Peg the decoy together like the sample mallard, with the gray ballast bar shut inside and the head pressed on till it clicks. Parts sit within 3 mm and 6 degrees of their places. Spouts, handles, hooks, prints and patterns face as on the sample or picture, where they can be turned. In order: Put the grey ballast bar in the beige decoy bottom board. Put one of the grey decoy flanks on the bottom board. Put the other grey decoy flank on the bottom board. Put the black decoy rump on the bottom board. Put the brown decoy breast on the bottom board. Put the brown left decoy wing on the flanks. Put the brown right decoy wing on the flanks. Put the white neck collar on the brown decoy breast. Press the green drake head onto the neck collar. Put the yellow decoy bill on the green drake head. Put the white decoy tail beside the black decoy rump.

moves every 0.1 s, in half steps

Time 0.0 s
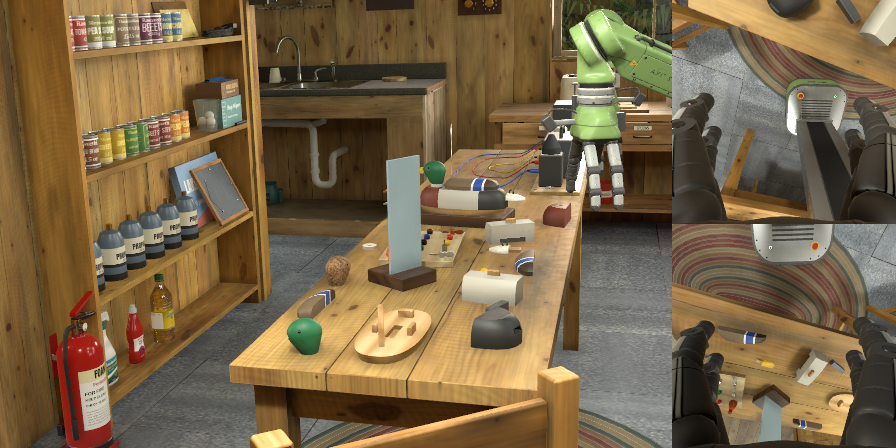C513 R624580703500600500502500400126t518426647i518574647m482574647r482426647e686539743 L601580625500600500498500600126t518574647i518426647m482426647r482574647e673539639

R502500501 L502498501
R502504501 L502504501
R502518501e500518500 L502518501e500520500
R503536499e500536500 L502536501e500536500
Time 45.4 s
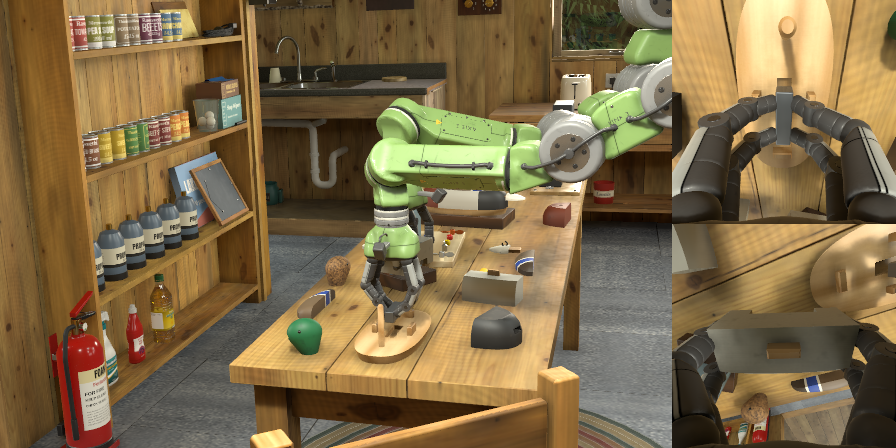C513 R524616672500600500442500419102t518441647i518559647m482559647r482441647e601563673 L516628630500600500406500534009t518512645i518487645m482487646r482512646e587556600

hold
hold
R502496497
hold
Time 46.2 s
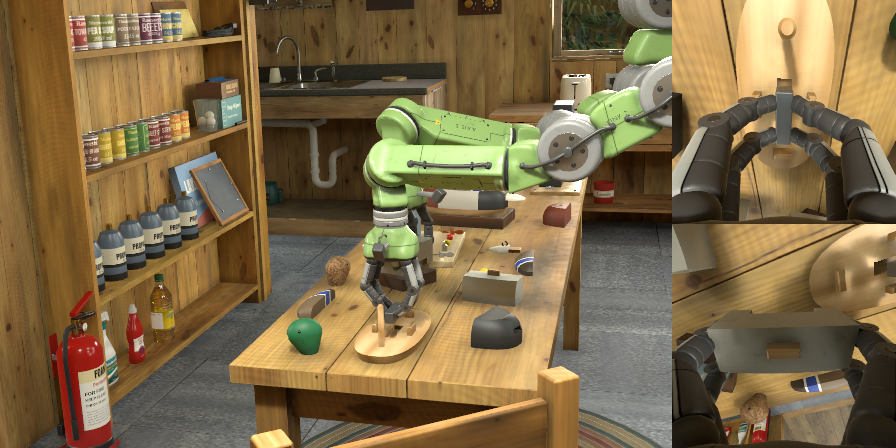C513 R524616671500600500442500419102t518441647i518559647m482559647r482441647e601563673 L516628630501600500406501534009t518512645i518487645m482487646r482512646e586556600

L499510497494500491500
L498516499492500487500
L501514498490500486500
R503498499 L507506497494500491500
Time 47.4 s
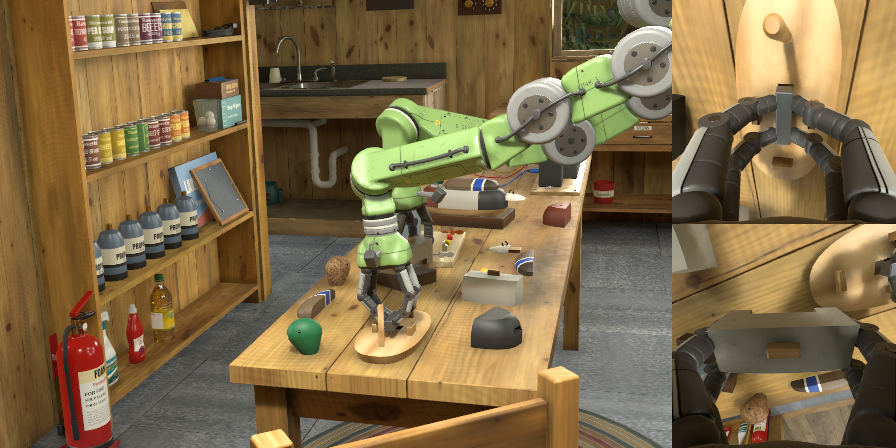C513 R524616672500600500442500419102t518441647i518559647m482559647r482441647e601563673 L515632630509599494406510533009t518512645i518487645m482487646r482512646e576541605

R504496498 L511498495505500518500
L511498495508502527500
L511500495509502530500
L507500497509502530500
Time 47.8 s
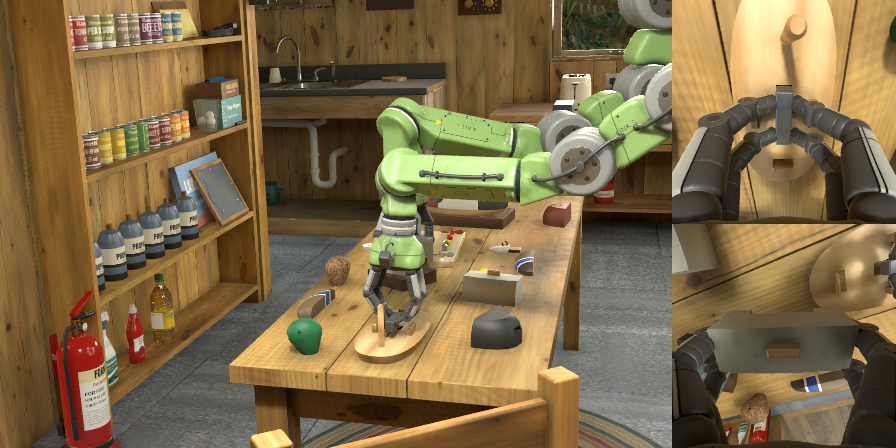C513 R524616671500600500442500419102t518441647i518559647m482559647r482441647e601563673 L516632629490600499406491534009t518512645i518487645m482487646r482512646e591561599

L504502498507500522500
L504504498504500512500
L501502498
L503502499
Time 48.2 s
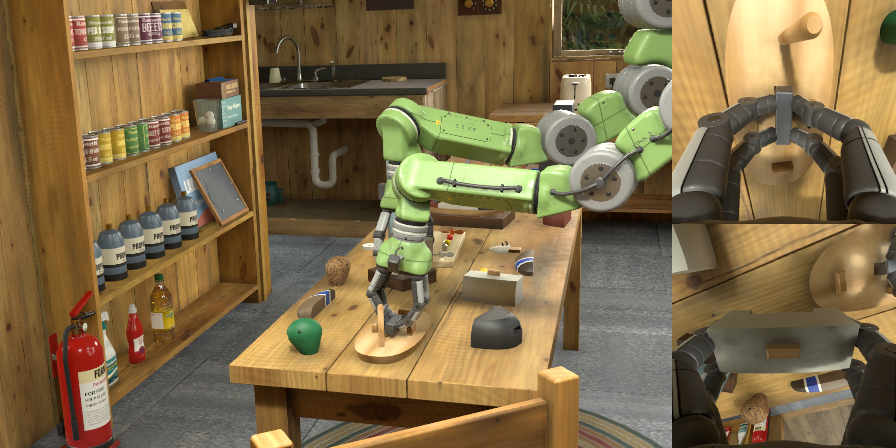C513 R524616671500600500442500419102t518441647i518559647m482559647r482441647e601563673 L516634629482598502408483534009t518512645i518487645m482487646r482512646e598567596

L504500501502500501500
L507498500
L507498500499500497500
L504498501498500492500t500464476i500549459m500550456
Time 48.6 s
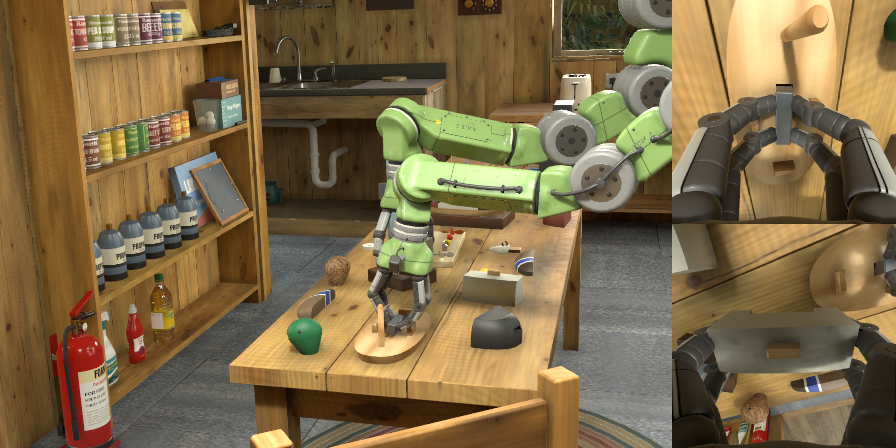C513 R524616671500600500442500419102t518441647i518559647m482559647r482441647e601563673 L517634630483599502407484534009t518512645i518487645m482487646r482512646e598567596

L497500501500500483500
L493502500499500473500
L494502498498500477500
L498500499499500487500
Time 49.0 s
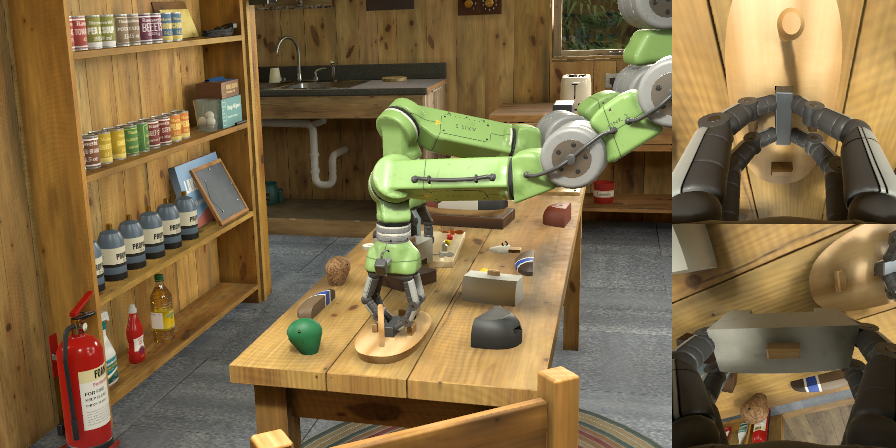C513 R524616672500600500442500419102t518441647i518559647m482559647r482441647e601563673 L516635630499600501406499534009t518512646i518487646m482487646r482512646e588558600

L504502498501500496500
hold
hold
hold
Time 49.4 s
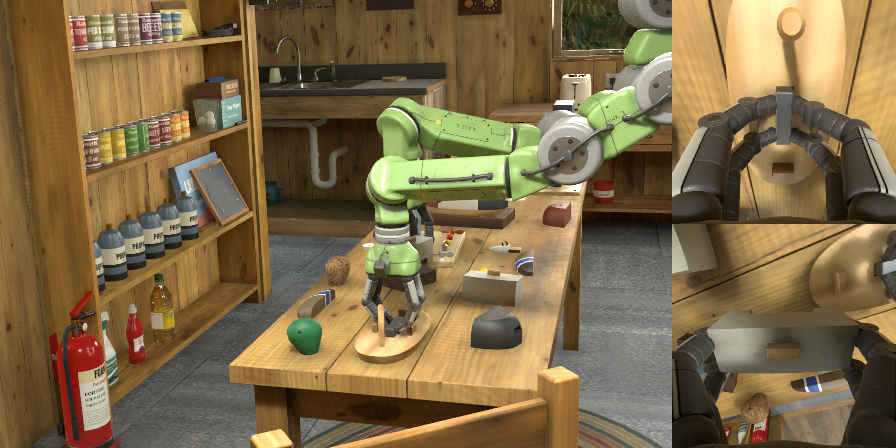C513 R524616671500600500442500419102t518441647i518559647m482559647r482441647e601563673 L516635630500600501406499534009t518512646i518487646m482488646r482512646e586557600

hold
hold
L503498499t500480490i500530483m500531482r500469482
Lt500501500i500501500m500501500r500499500
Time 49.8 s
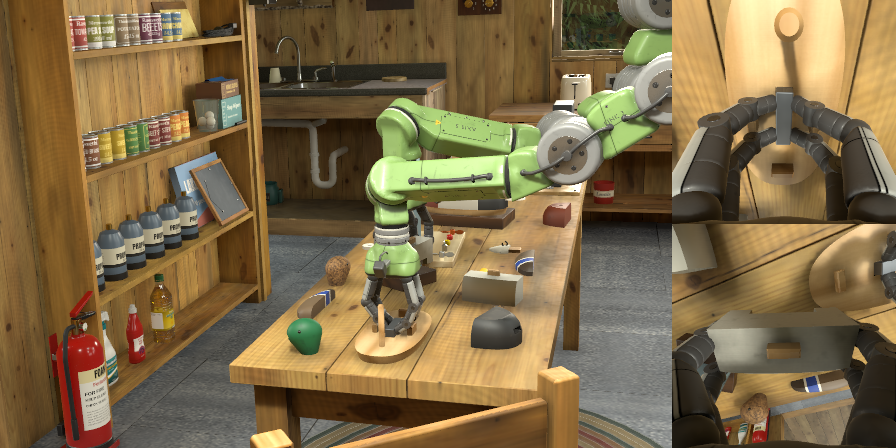C513 R524616671500600500442500419102t518441647i518559647m482559647r482441647e601563673 L516636630500600501406500534009t518513646i518487646m482487646r482512646e586557600

L504496498i500499500m500499500r500501500
Lt500501500i500499500m500499500r500501500
Lt500501499i500499499m500499499r500501499
Lt500502499i500498499m500498499r500501499
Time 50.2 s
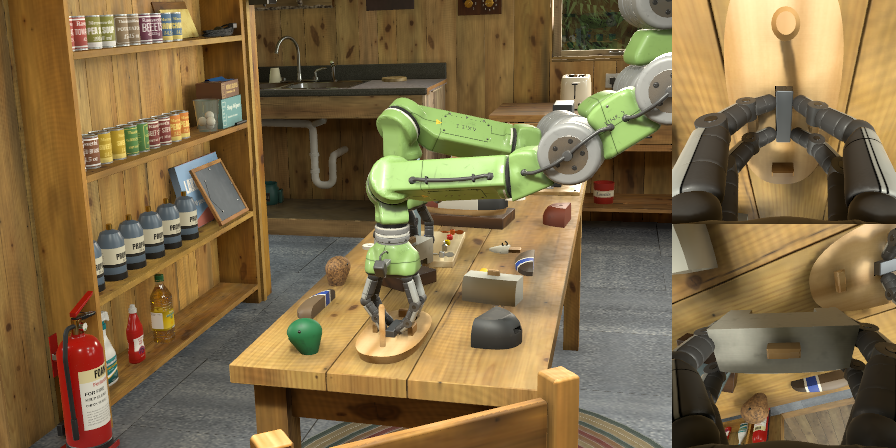C513 R524616671500600500442500419102t518441647i518559647m482559647r482441647e601563673 L516635630500600501406499534014t518515646i518485646m482485646r482515647e586557600

Li500497500m500498500r500502500
Lt500501500m500498500r500502500
Lm500498500
Lm500498500r500502500
R502496494 L505484496i500498500
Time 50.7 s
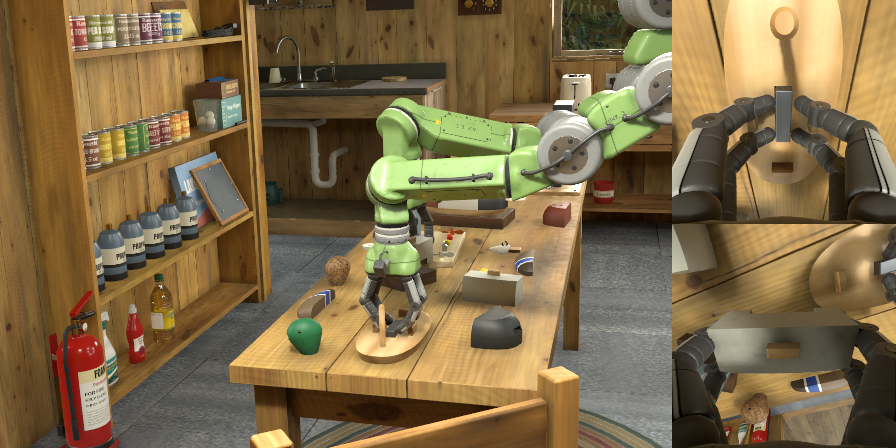C513 R524616671500600500442500419102t518441647i518559647m482559647r482441647e601563673 L516635630500600501406499534017t518517645i518484646m482484645r482516646e586557600

R499492487500498500500 L506464494t500499500r500502500
R490488469500494500500 L517440482500498500500t500500501i500499500r500502500
R480484441500488500500 L533422462500494500500t500501501i500499501m500499501
R470488412500482500500 L553422439500490500500t500502501r500501501
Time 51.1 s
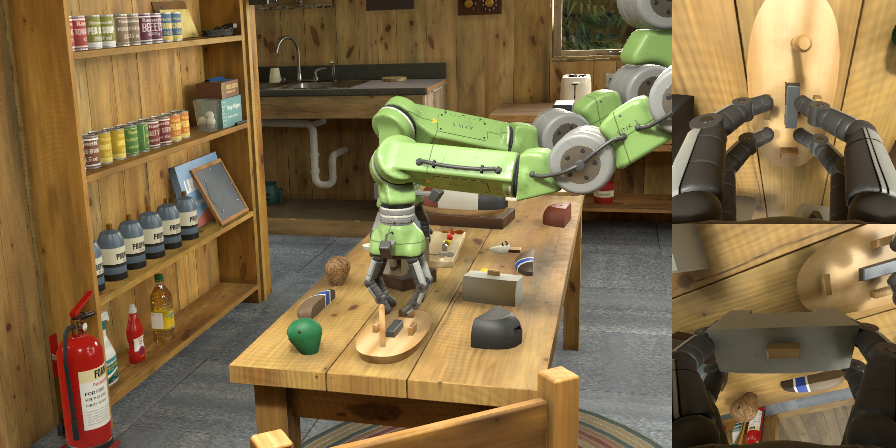C513 R521614665500600500446500416102t518441647i518559647m482559647r482441647e598561671 L519624626499600501405499532019t518517646i518482646m482482646r482518646e592561597

R462496395499480502500 L570440422501488498500
R459516388499478502500e472486474 L581466412499486497500e567546454
R459540388499478502500e448472448 L582486410499486497500t500501500
R465552404500480500500 L571496423499488497500
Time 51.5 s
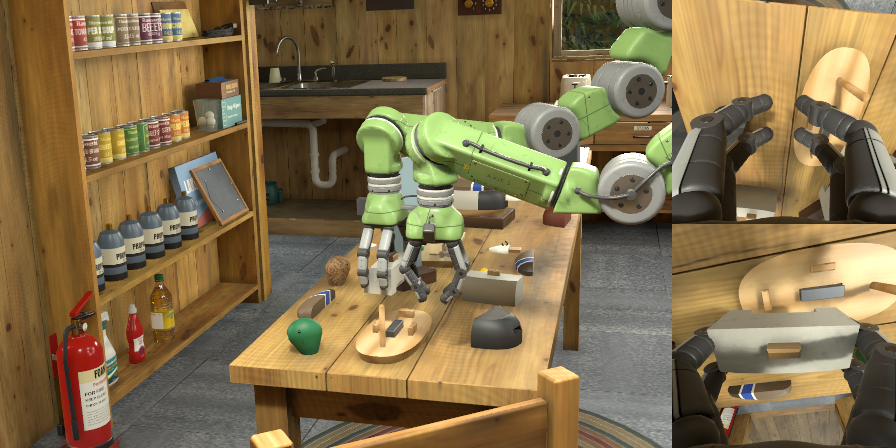C513 R514617646500600500458500409102t518441647i518559647m482559647r482441647e588556661 L532616611499600502403498524021t518518647i518481647m482481647r482519647e607571587

R474546432499486502500 L553498442499492497500
R488536461499492502500 L533502465498494496500
R496516485 L516500484
hold
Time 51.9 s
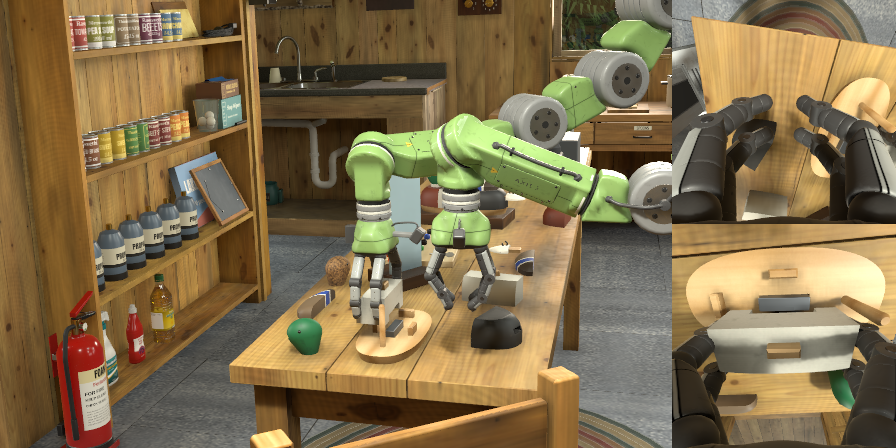C513 R509626632501600500466501406102t518441647i518559647m482559647r482441647e582552655 L542616600500600501402499519022t518519647i518481647m482481647r482519647e615573582

hold
R502498501499498502500
hold
hold
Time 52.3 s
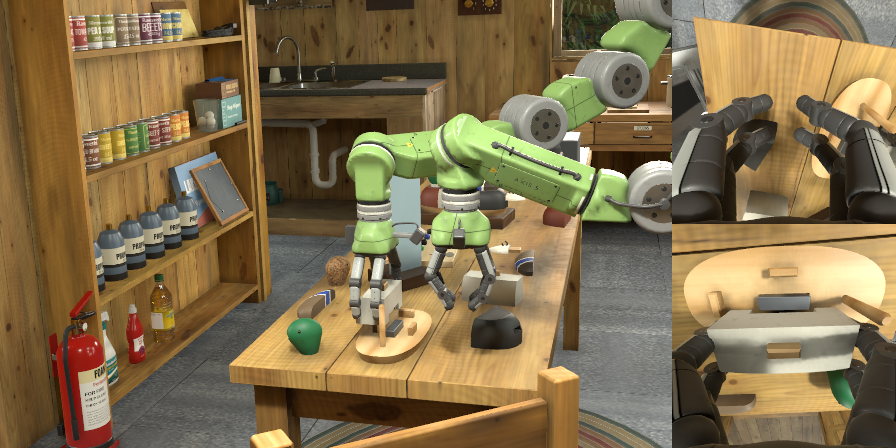C513 R509626632500600500467500406102t518441647i518559647m482559647r482441647e582553655 L542616600500600501402500519022t518519647i518481647m482481647r482519647e615573583

R503500499
R503504499
R503512499498498499500
R503520499
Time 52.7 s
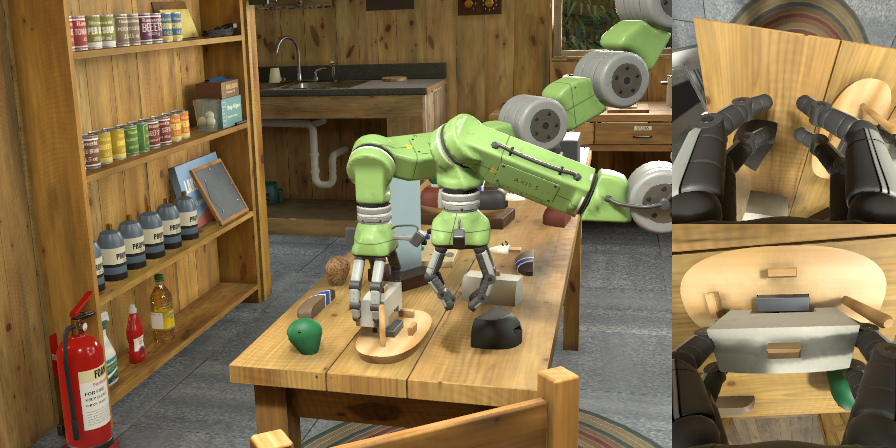C513 R509627632500600499467500406102t518441647i518559647m482559647r482441647e582553655 L542616600500600501402500519022t518519647i518481647m482481647r482519647e615573582

R503524499
R503524499
R503526499
R504530501
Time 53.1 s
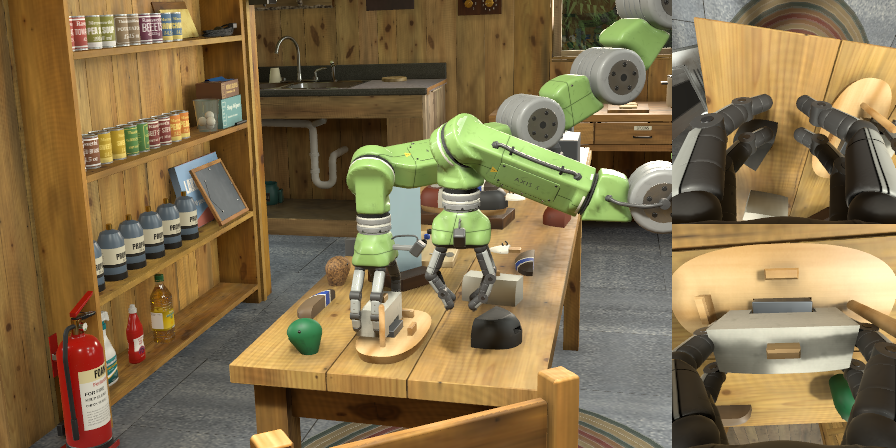C513 R509632632500600499467499405102t519440647i518559647m482559647r482441647e580552655 L542615600500600501402500519022t518519647i518481647m482481647r482519647e615573583

R503530502
R503526502
R503524502500500500500 L500502500
R503522502
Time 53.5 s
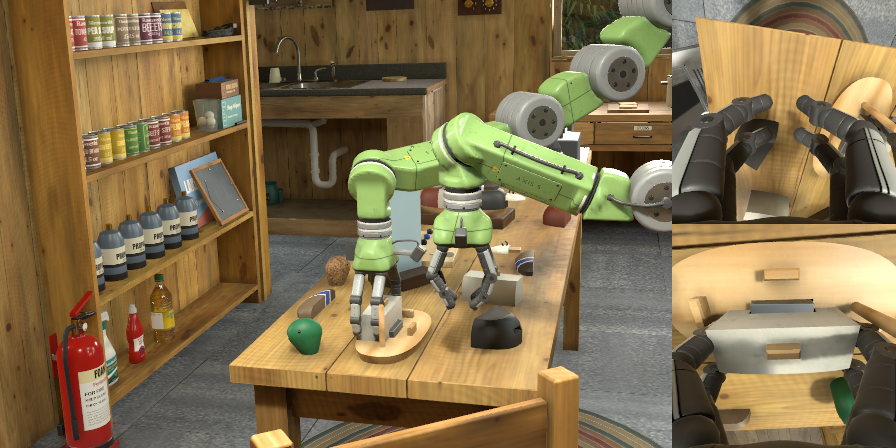C513 R508634632499600499467499405102t519440647i518559647m482559647r482441647e579552655 L543615600500600501402500519022t518519647i518481647m482481647r482519647e614573583

R503512502 L497502501500500500500
R504504501
R504500501
hold
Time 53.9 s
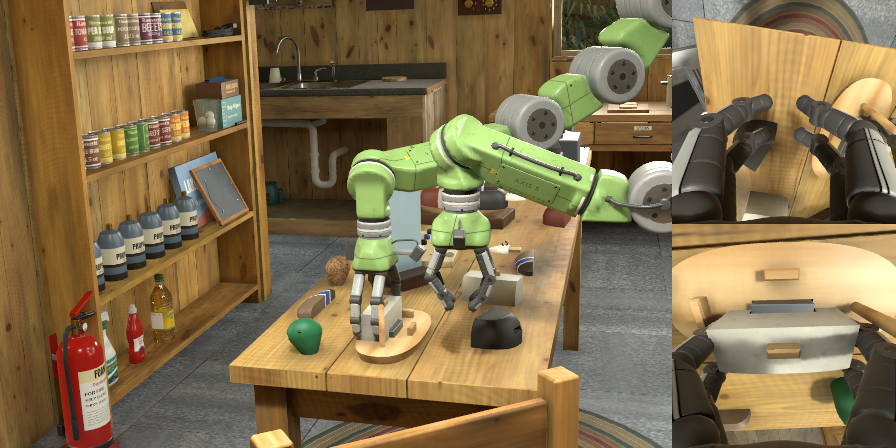C513 R508633632500600499467499405102t519440647i518559647m482559647r482441647e580553655 L542616600500600501402500519022t518519647i518481647m482481647r482519647e614573583

R504500501
hold
hold
hold
Rt500524502i500462499m500462499r500538499 L502498501500496500500t500505500i500495500m500494500r500506500
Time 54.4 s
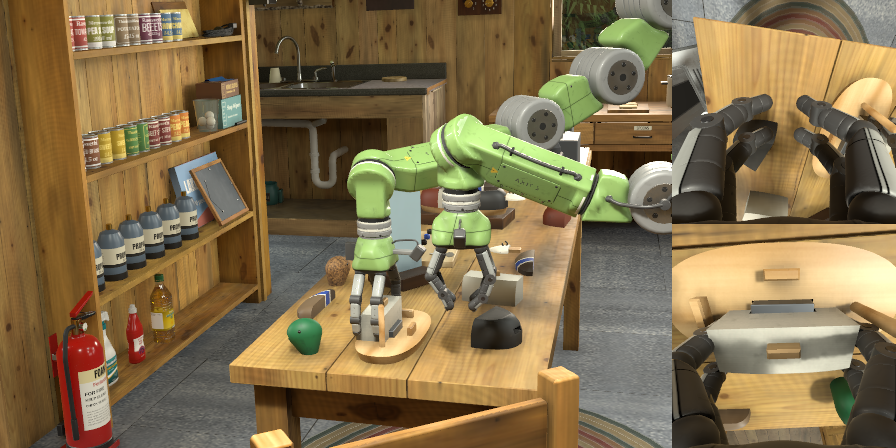C513 R508633632500600499467499405102t519441647i518559647m482559647r482441647e581553655 L542616600500600501402500519022t518519647i518481647m482481647r482519647e615573582

R503498502t501500500i500500501m500500501r500500501 L502498501500488500500t500511500i500489500m500489500r500511500
R503494502t500499500i500501500m500501500r500499500 L501498503500470500500t500516500i500484500m500484500r500516500
R504486501t500499500i500501500m500501500r500499500 L501500506500452500500t500517500i500482500m500482500r500518500
R503462499t500498500i500501500m500501500r500498500 L502502508500438500500t500518500i500481500m500481500r500519500
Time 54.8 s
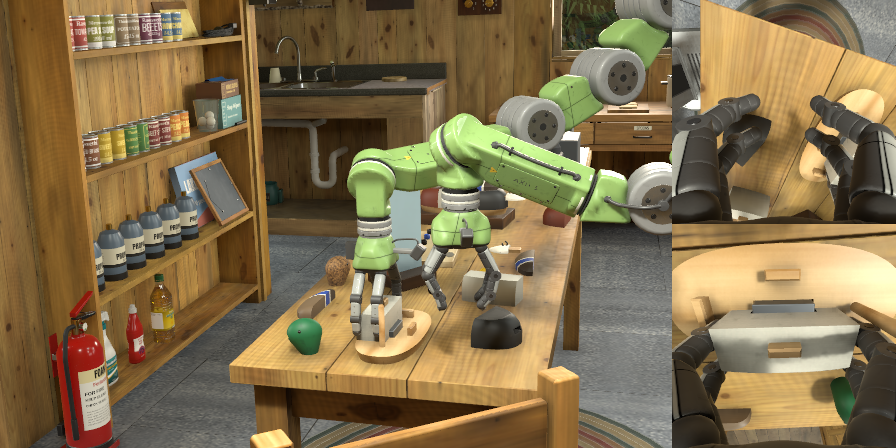C513 R509633632500600499467499405108t519438647i518562647m482562647r482439647e581553655 L542616601500600501400500498052t518535647i518467647m482467647r482533647e614573583

R501434503 L502502508499430502500t500518500i500481500m500481500r500519500
R498412518500496500500t500499500 L501502510499424502500t500518500i500481500m500481500r500519500
R494400537501492498500t500504500i500498500m500498500r500501500 L502502511500424500500t500517500i500481500m500481500r500519500
R485396569501484498500t500510500i500493500m500493500r500507500 L502504511501424498500t500517500i500481499m500482499r500518499
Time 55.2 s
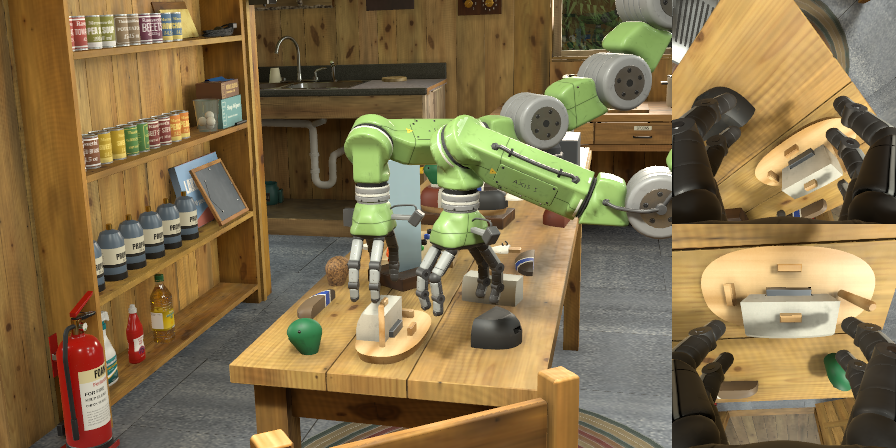C513 R508616635500600499470499405109t519438647i518562647m482562647r482437647e583551657 L542616603499600500415499447098t518557647i518444647m482443647r482557648e614575584

R476396600501478498500t500512500i500489500m500489500r500510500 L501504510500424500500t500514499i500486499m500486499r500514499
R476394619501472498500t500509500i500489500m500489500r500510500 L499506512500424500500
R480394624501470498500t500505500i500496500m500491500r500509500 L499506512500424500500t500503500
R485394623501470498500t500503500i500496500m500496500r500503500 L501506510500424500500
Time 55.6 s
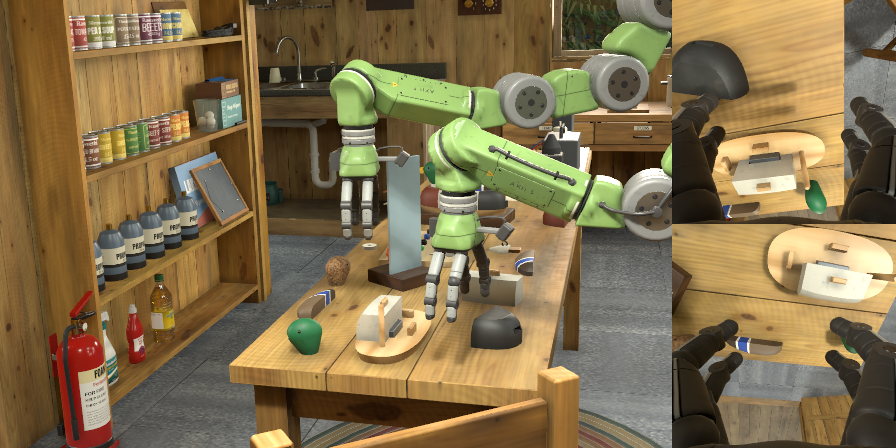C513 R503597655500600499486499401086t519449647i518552647m482552647r482447647e579542667 L541618605499600500450500414124t518571646i518430646m482430646r482570647e613576584

R491394621503470499500i500497500m500498500r500504500e480422554 L502506508500424500500
R497392619502470501500t500511500i500474498m500476498r500524498e486416553 L502506508500424500500
R502396615501470498500t500498500i500499500m500499500r500501500 L500504507500424500500
R507410611501470498500t500503500i500495500m500495500r500505500 L502506508500424500500
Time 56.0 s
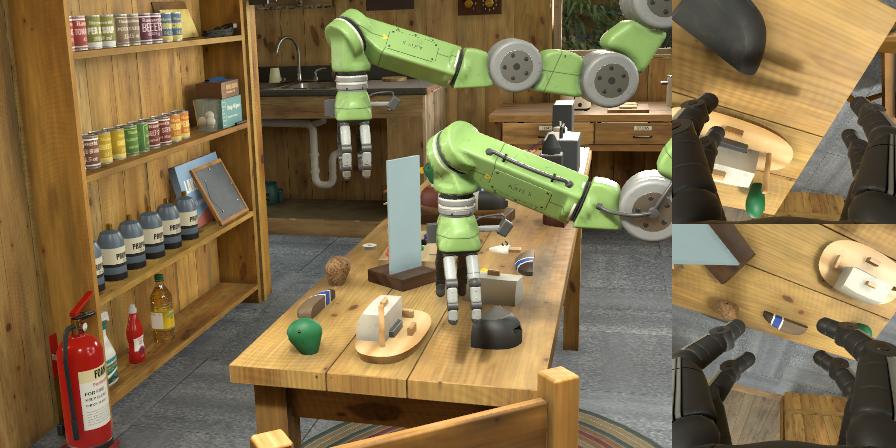C513 R501572683500600499510499401065t519456647i518537647m482537647r482463647e577526678 L541619607500600499510499401125t518571647i518430646m482430646r482571647e613577585

R512430607501470498500t500496500i500511500m500511500r500489500e495450550 L499506509502424501500e495500504
R522458604502470501500 L500504507502424501500e496502502
R527482600502470501500 L502504508500422500500
R532496596501468498500e509498544 L502502508500422500500e495498504
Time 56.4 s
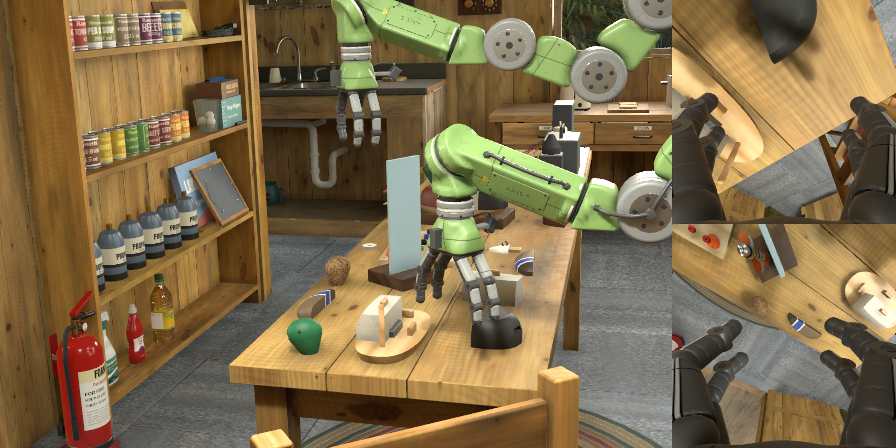C513 R505563705500600499532499405078t519453647i518547647m482547647r482453647e578519689 L541621609500600499562500421125t518571647i518430646m482430646r482571647e612577586

R536496594501468498500 L500500507500426500500
R541502590502470501500 L501500506500432500500
R547508587502470501500e522514539 L501500506502442501500e497500501
R555516583501470498500 L502498504502462501500
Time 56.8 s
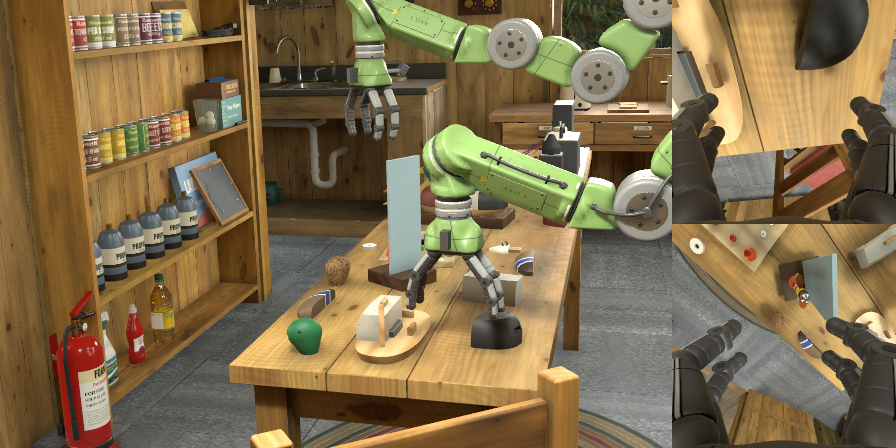C513 R511563723500600499550500413079t519452647i518548647m482547647r482452647e583520698 L540621611500600499590499456125t518571647i518430646m482430646r482571647e612577587

R559524581501470498500 L502500501500480500500
R565536580502470501500 L501500498500492500500
R570548576502470501500
R575560572500472500500
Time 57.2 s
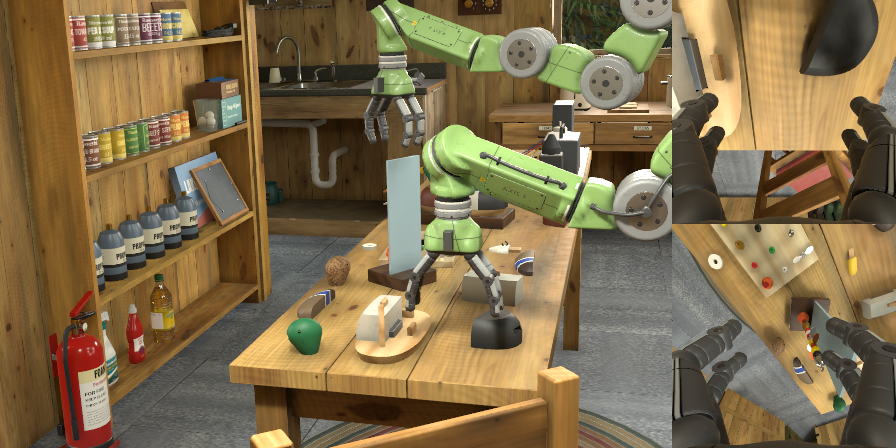C513 R524570740500600499568500427079t519452647i518548647m482547647r482452647e591525704 L540621611500600500595500469125t518571647i518430646m482430646r482571647e611577587

R581568569501472498500
R587572568501470498500
R592572564500470500500
R598568561502470501500
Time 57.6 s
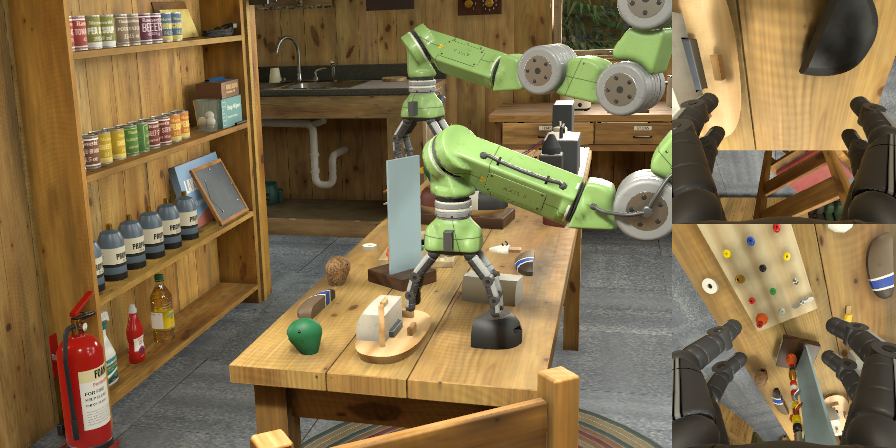C513 R544586757500600499584499445079t519452647i518548647m482547647r482452647e602534708 L540621611500600500595500469125t518571647i518430646m482430646r482571647e611577587

R602562559502470501500
R609550556500470500500
R611542553501472498500
R604530546503474499500
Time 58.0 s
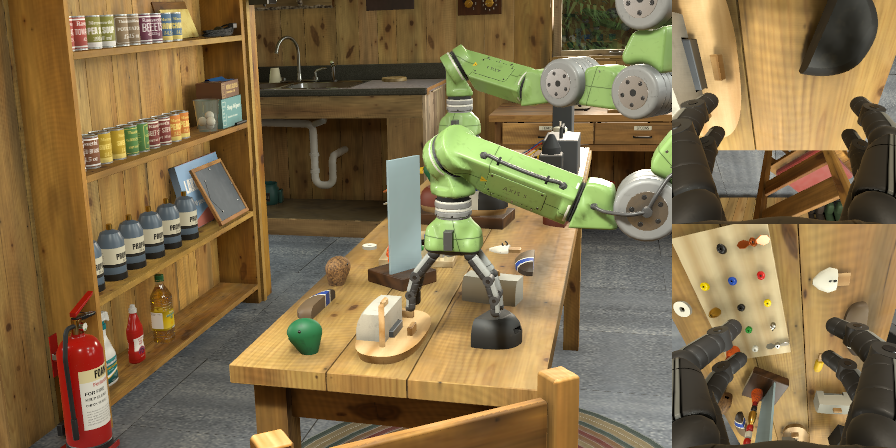C513 R566598770500600499594500465079t519452647i518548647m482547647r482452647e614541710 L540621611500600500595500469125t518571647i518430646m482430646r482571647e611577587

R589518536503478499500e538504501
R560508521501486498500e523496501 Le498502499
R533504508501492498500
R513502502
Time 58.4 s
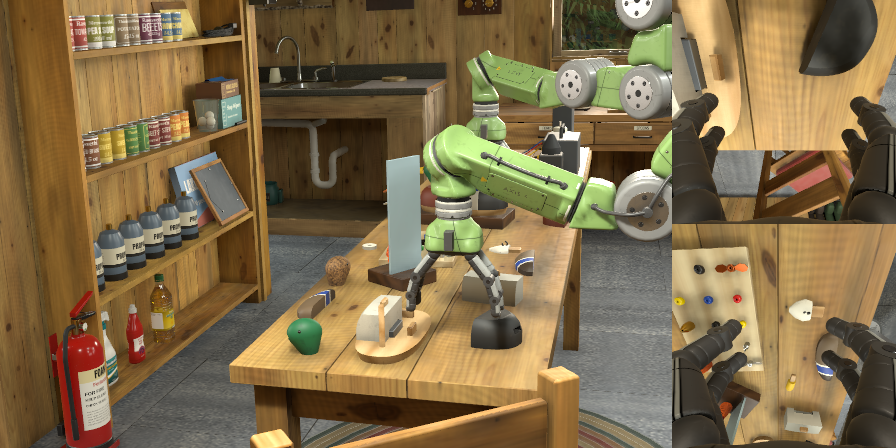C513 R579601775500600500597500476079t519452647i518548647m482547647r482452647e620541709 L540621611500600500595500469125t518571647i518430646m482430646r482571647e611577587

R504498501500500500500
hold
R502498497
hold
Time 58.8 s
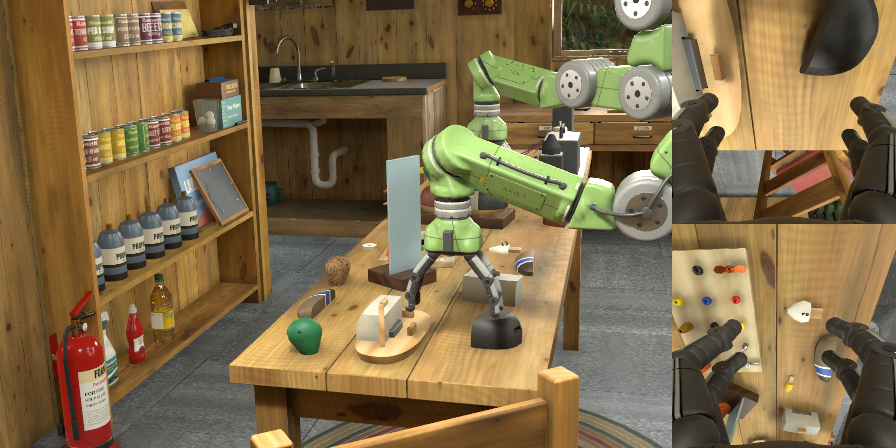C513 R580601775500600500597500476079t519452647i518548647m482547647r482452647e620541710 L540621611500600500595500469125t518571647i518430646m482430646r482571647e611577587

B497494497
B492484492
B486472486
B480462480
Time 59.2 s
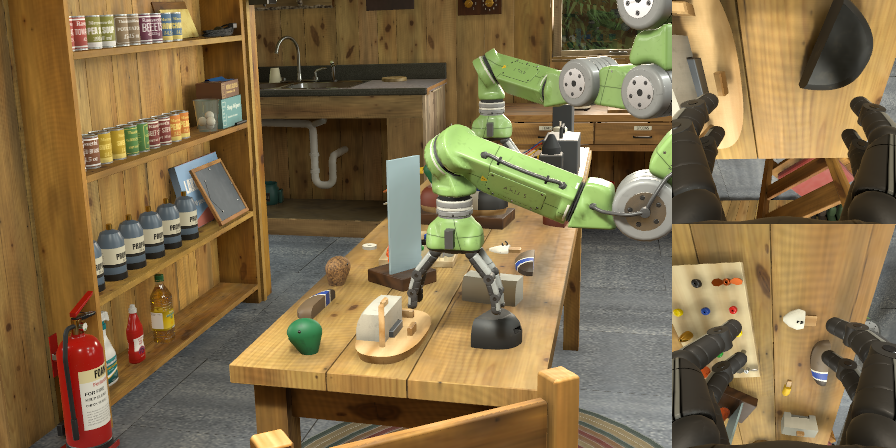C513 R583600779500600501597500475079t519452647i518548647m482547647r482452647e625541716 L541622616501600500595500467125t518571647i518430646m482430646r482571647e613577594

B476454476
B473449473
B472447472
B472449473
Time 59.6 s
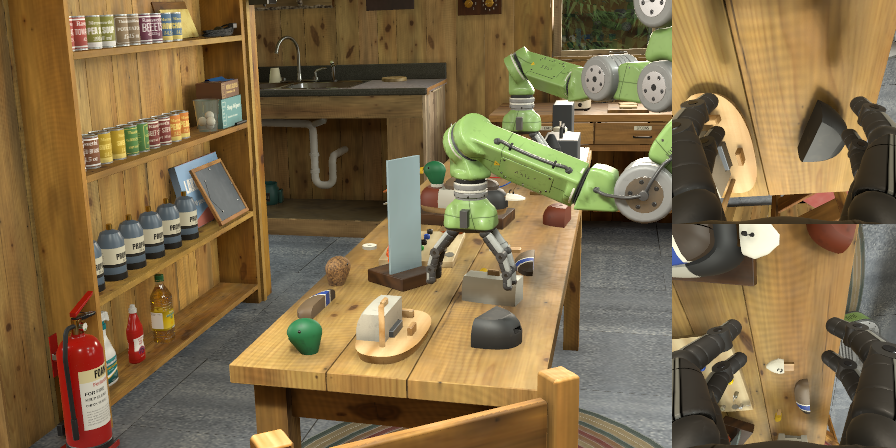C513 R609602810500600500594500467079t519452647i518548647m482547647r482452647e643541740 L554621650500600499591500460125t518571647i518430646m482430646r482571647e622577619

B475453475
B478459478
B483467482
B488477488
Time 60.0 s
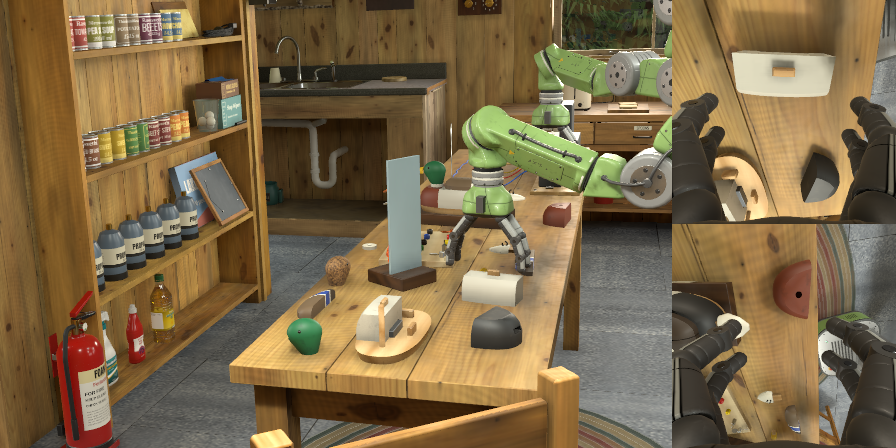C513 R631601831500600500592500461079t519452647i518548647m482547647r482452647e660541759 L565621675500600499589500454125t518571647i518430646m482430646r482571647e631577639

B494488494
hold
hold
hold
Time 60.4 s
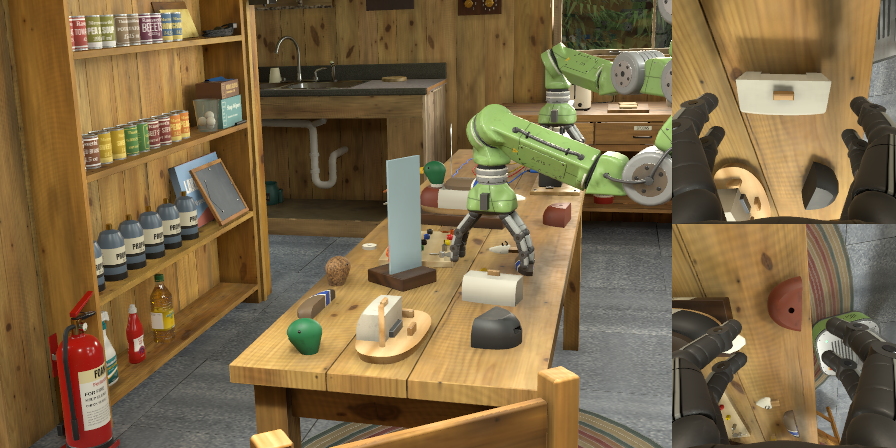C513 R634601834500600500591500460079t519452647i518548647m482547647r482452647e663541761 L567621679500600500588500453125t518571647i518430646m482430646r482571647e632577643

hold
hold
L507496504
hold
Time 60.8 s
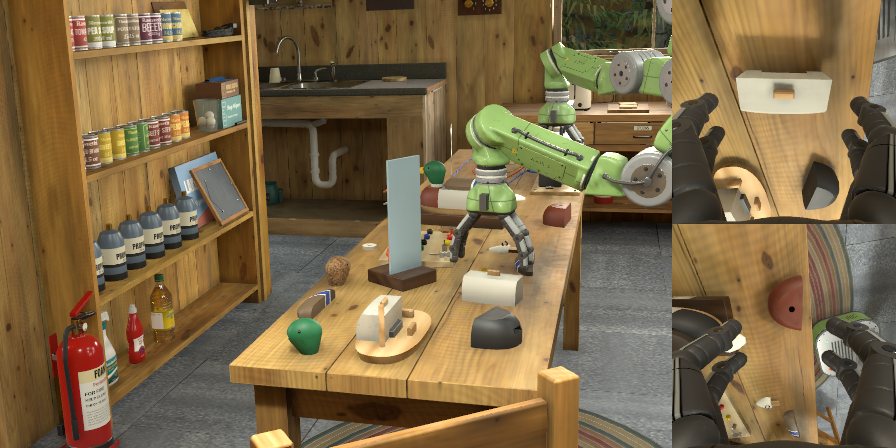C513 R634601834500600500591500460079t519452647i518548647m482547647r482452647e663541762 L567621679500600500588500453125t518571647i518430646m482430646r482571647e632577643

hold
hold
hold
L499502497
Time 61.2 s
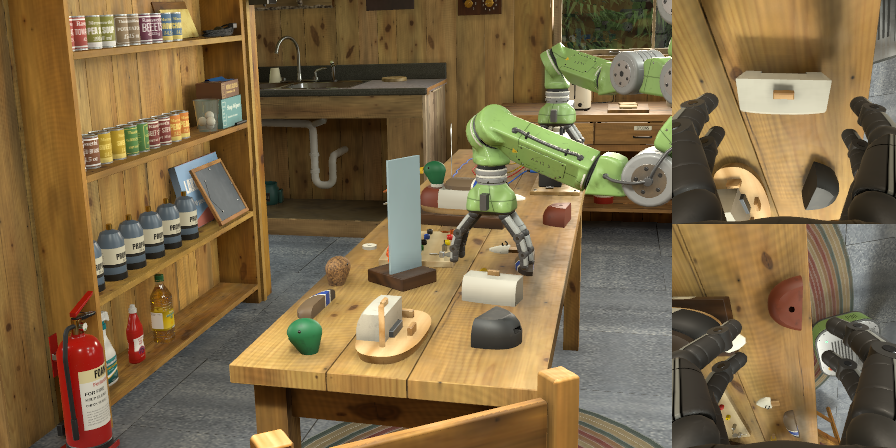C513 R634601834500600500591500460079t519452647i518548647m482547647r482452647e663541762 L567621679500600500588500453125t518571647i518430646m482430646r482571647e632577643

L501508498
L501524498
L499540497502498501500
L501552496
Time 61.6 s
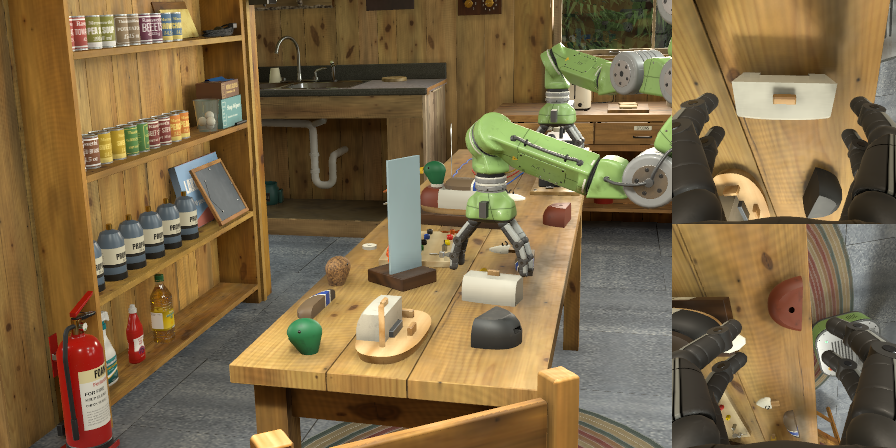C513 R634601834500600500591500460079t519452647i518548647m482547647r482452647e663541762 L567626679500600500588500453125t518571647i518430646m482430646r482571647e633578642

L501554496
L501546498
L503532499
L503518499
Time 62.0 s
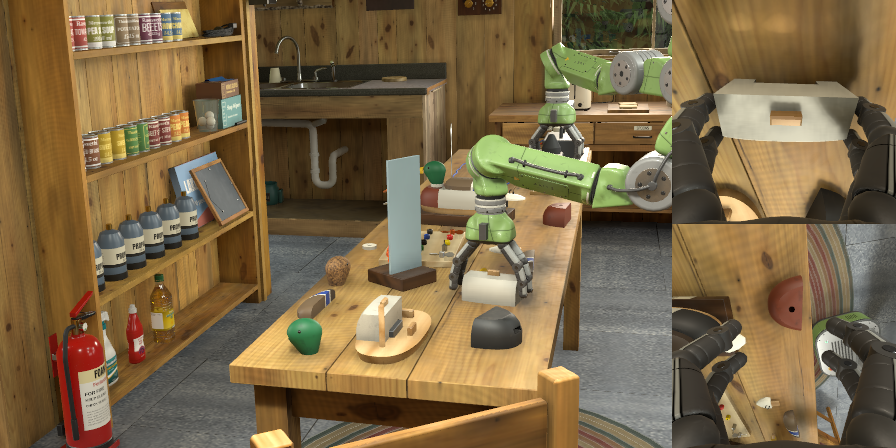C513 R634601834500600500591500460079t519452647i518548647m482547647r482452647e663541762 L566635679500600500589500454125t518571647i518430646m482430646r482571647e634579642

hold
hold
L502498497
Lt500494500i500506500m500506500r500494500
Lt500489500i500512500m500512500r500489500
